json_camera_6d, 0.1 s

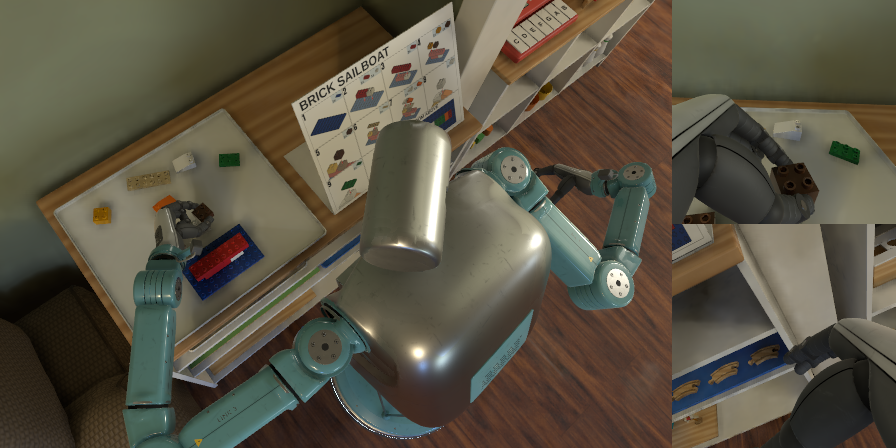R 491 -73 1222, -78 52 34, -17 -71 69, 96, tips 15 -12 123, 21 106 124, 4 106 125. L -280 -22 1018, 48 -28 83, 73 65 -20, 15, tips 15 -26 124, 15 -67 125, 6 -45 62. Base. Camera 1823, 6 -36 -93
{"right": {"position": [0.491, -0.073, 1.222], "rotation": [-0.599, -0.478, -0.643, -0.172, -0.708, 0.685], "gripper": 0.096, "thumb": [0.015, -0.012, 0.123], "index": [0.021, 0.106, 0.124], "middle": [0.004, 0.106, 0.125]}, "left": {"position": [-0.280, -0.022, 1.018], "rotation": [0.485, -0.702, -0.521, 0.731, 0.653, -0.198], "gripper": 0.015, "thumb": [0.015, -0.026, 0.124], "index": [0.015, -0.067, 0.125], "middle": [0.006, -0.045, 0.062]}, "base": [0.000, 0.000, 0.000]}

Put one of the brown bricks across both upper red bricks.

{"right": {"position": [0.491, -0.074, 1.222], "rotation": [-0.599, -0.478, -0.643, -0.172, -0.708, 0.686], "gripper": 0.096, "thumb": [0.015, -0.012, 0.123], "index": [0.021, 0.106, 0.124], "middle": [0.004, 0.106, 0.125]}, "left": {"position": [-0.259, 0.020, 0.991], "rotation": [0.518, -0.666, -0.536, 0.670, 0.706, -0.230], "gripper": 0.000, "thumb": [0.016, -0.044, 0.119], "index": [0.017, -0.049, 0.120], "middle": [0.006, -0.045, 0.062]}, "base": [0.000, 0.000, 0.000]}
